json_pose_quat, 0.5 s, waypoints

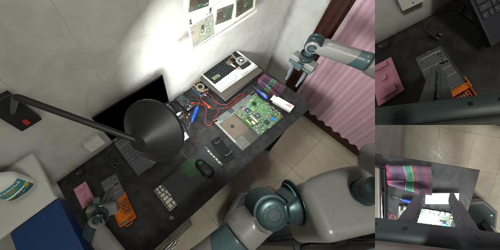R 699 -217 147, 0 0 -100, -87 -49 0, 56. L 323 853 34, 71 -1 -71, -1 -100 0, 4. Base. Camera 24 460 1131, 47 -4 -88, -19 -98 -5
{"right": {"position": [0.699, -0.217, 0.147], "rotation": [0.001, -0.863, 0.504, 0.001], "gripper": 0.056}, "left": {"position": [0.323, 0.853, 0.034], "rotation": [0.002, 0.924, -0.002, 0.383], "gripper": 0.004}, "base": [0.000, 0.000, 0.000]}

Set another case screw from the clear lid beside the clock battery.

{"right": {"position": [0.698, -0.218, 0.147], "rotation": [0.002, -0.863, 0.504, 0.002]}, "left": {"position": [0.304, 0.738, 0.107], "rotation": [0.015, 0.926, -0.033, 0.376], "gripper": 0.005}}
